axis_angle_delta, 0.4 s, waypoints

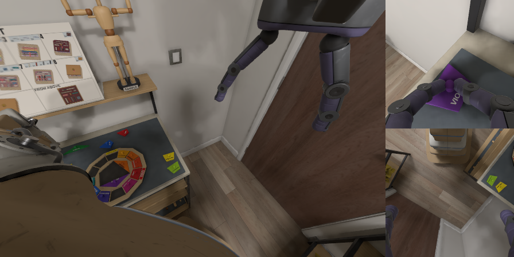R 283 24 530, 0 0 -100, 0 100 0, 126, tips 0 -74 146, 0 74 147. L 39 900 35, -9 72 -69, 99 12 -1, 8, tips 0 12 146, 0 -12 146. Base. Camera 85 44 651, 61 33 -72, 48 -88 0

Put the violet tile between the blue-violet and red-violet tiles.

right position: 0.0 0.0 0.0; rotation: 0.68 -0.74 0.00 0.1
left position: 0.5 -4.5 4.9; rotation: -0.01 -0.03 1.00 8.3; gripper: 0.0; thumb: 0.0 -0.9 -0.5; index: 0.0 1.6 -0.7
base: 0.0 0.0 0.0
